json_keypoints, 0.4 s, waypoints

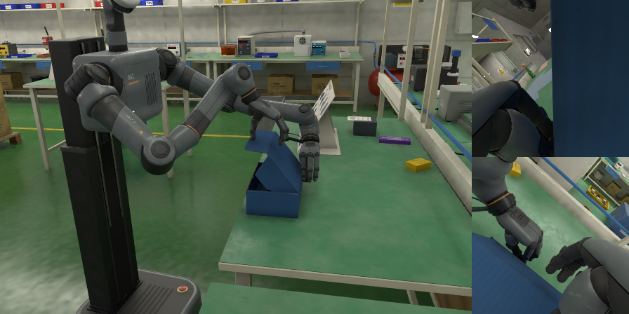R 548 41 1007, -8 -1 -100, 98 16 -8, 75, tips 17 1 123, 28 92 125, 6 93 125, -17 93 121. L 670 107 851, 9 -41 -91, -18 89 -42, 0, tips 16 -40 123, 24 -51 125, 6 -51 125, -13 -52 121. Base. Camera 862 -1178 1413, -31 88 -35, 95 32 -2
{"right": {"points": [557.2, 42.3, 1127.0, 501.3, 33.3, 1011.0, 594.8, 49.0, 1003.7], "thumb": [16.7, 1.0, 123.3], "index": [27.7, 92.5, 124.7], "middle": [5.6, 92.8, 124.8], "ring": [-16.7, 92.6, 121.3]}, "left": {"points": [658.4, 155.7, 960.0, 667.8, 115.8, 846.7, 671.4, 98.0, 855.1], "thumb": [16.1, -40.3, 123.0], "index": [23.8, -51.4, 125.2], "middle": [5.6, -50.6, 124.6], "ring": [-13.0, -51.6, 120.9]}, "base": [0.0, 0.0, 0.000]}

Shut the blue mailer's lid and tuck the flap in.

{"right": {"points": [543.3, 40.3, 1079.0, 494.9, 31.6, 959.6, 588.8, 47.5, 958.3], "thumb": [16.4, 1.2, 123.3], "index": [28.0, 92.5, 124.7], "middle": [5.6, 92.6, 124.8], "ring": [-16.5, 92.2, 121.5]}, "left": {"points": [658.5, 155.8, 959.6, 667.8, 116.0, 846.4, 671.5, 98.2, 854.7], "thumb": [17.0, -43.3, 121.8], "index": [23.9, -48.8, 123.3], "middle": [5.6, -49.9, 123.6], "ring": [-13.4, -51.5, 120.9]}, "base": [-0.1, 0.0, 0.000]}
